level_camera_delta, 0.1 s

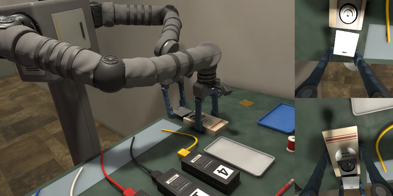R 163 475 774, -1 100 1, -77 0 -64, 79. L 63 468 890, 7 99 -10, -81 0 -58, 54. Camera 495, -5 41 91, 99 13 0

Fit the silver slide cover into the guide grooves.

R500500500500500500481 L503500497500500500487
